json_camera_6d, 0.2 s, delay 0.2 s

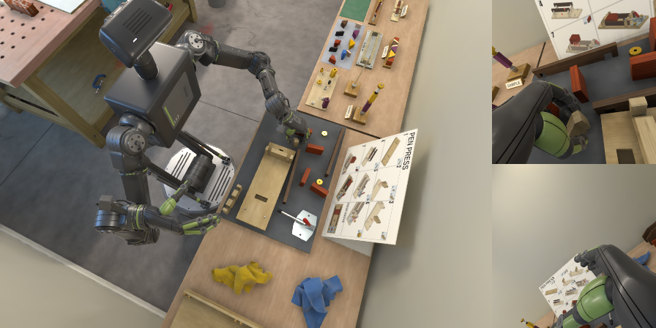R -110 89 626, 77 -55 32, 63 68 -36, 96, tips 15 -12 123, 21 106 124, 4 106 125, -13 107 122, -28 104 102. L 218 -101 1107, 2 56 83, -100 -4 4, 35, tips 15 -22 124, 23 -72 125, 6 -72 125, -10 -40 66, -21 -39 60. Base. Camera 1030, -2 -40 -92
{"right": {"position": [-0.110, 0.089, 0.626], "rotation": [0.019, -0.483, -0.875, 0.633, 0.683, -0.364], "gripper": 0.096, "thumb": [0.015, -0.012, 0.123], "index": [0.021, 0.106, 0.124], "middle": [0.004, 0.106, 0.125], "ring": [-0.013, 0.107, 0.122], "little": [-0.028, 0.104, 0.102]}, "left": {"position": [0.218, -0.101, 1.107], "rotation": [-0.055, 0.830, -0.555, -0.998, -0.037, 0.045], "gripper": 0.035, "thumb": [0.015, -0.022, 0.124], "index": [0.023, -0.072, 0.125], "middle": [0.006, -0.072, 0.125], "ring": [-0.010, -0.040, 0.066], "little": [-0.021, -0.039, 0.060]}, "base": [0.000, 0.000, 0.000]}

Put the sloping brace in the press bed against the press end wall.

{"right": {"position": [-0.110, 0.089, 0.626], "rotation": [0.018, -0.484, -0.875, 0.633, 0.683, -0.365], "gripper": 0.096, "thumb": [0.015, -0.012, 0.123], "index": [0.021, 0.106, 0.124], "middle": [0.004, 0.106, 0.125], "ring": [-0.013, 0.107, 0.122], "little": [-0.028, 0.104, 0.102]}, "left": {"position": [0.218, -0.102, 1.107], "rotation": [-0.055, 0.830, -0.555, -0.998, -0.036, 0.045], "gripper": 0.022, "thumb": [0.015, -0.029, 0.124], "index": [0.024, -0.065, 0.125], "middle": [0.006, -0.063, 0.125], "ring": [-0.010, -0.040, 0.065], "little": [-0.021, -0.039, 0.060]}, "base": [0.000, 0.000, 0.000]}
